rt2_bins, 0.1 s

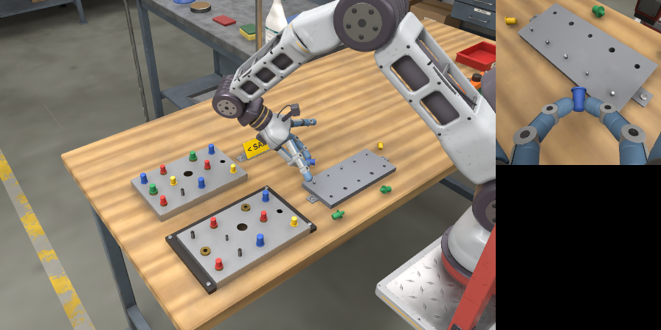R 716 107 70, -50 -58 -65, -70 71 -9, 126, tips 18 -104 128, 18 105 127, -18 13 147, -18 -13 148. Camera 73 761 757, 64 -46 -62, -59 -80 -2

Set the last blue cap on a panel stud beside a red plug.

0 126 137 135 128 110 144 0 128 128 128 128 128 128 128 128 128 128 128 128
